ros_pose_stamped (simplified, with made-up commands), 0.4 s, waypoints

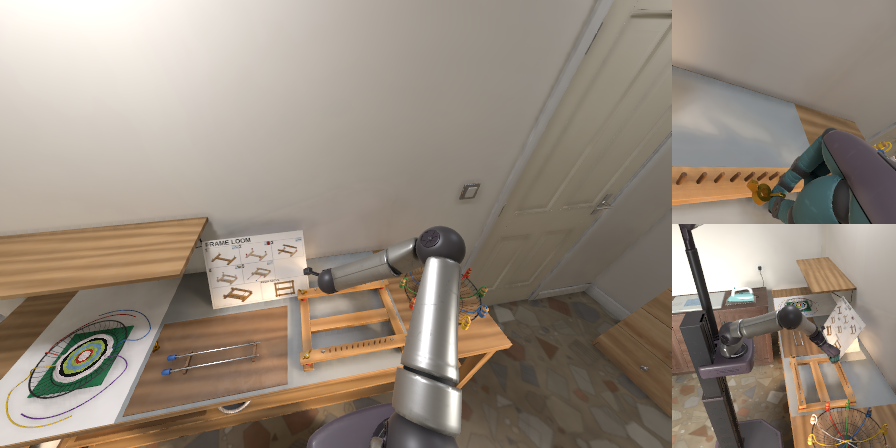R 597 4 126, 9 -6 -99, 81 -57 11, 0, tips 15 40 124, 16 54 126, 7 45 64, -10 41 58, -22 41 52. Base. Camera 29 133 889, 78 -15 -61, -19 -98 0
pose: {position: {x: 0.5969, y: 0.0045, z: 0.1258}, orientation: {x: 0.887, y: 0.459, z: 0.026, w: 0.048}}
gripper: {position: 0.0000}
thumb: {thumb_x: 0.0150, thumb_y: 0.0399, thumb_z: 0.1243}
index: {index_x: 0.0162, index_y: 0.0535, index_z: 0.1261}
middle: {middle_x: 0.0067, middle_y: 0.0447, middle_z: 0.0644}
ring: {ring_x: -0.0103, ring_y: 0.0414, ring_z: 0.0576}
little: {little_x: -0.0218, little_y: 0.0410, little_z: 0.0523}
base: {forward: 0.0000, left: 0.0000, turn_left: 0.000}

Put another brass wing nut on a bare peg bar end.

pose: {position: {x: 0.5967, y: 0.0054, z: 0.1261}, orientation: {x: 0.887, y: 0.459, z: 0.026, w: 0.049}}
thumb: {thumb_x: 0.0153, thumb_y: 0.0483, thumb_z: 0.1223}
index: {index_x: 0.0173, index_y: 0.0456, index_z: 0.1235}
middle: {middle_x: 0.0067, middle_y: 0.0447, middle_z: 0.0643}
ring: {ring_x: -0.0105, ring_y: 0.0415, ring_z: 0.0575}
little: {little_x: -0.0211, little_y: 0.0402, little_z: 0.0527}
base: {forward: -0.0005, left: -0.0320, turn_left: -0.020}
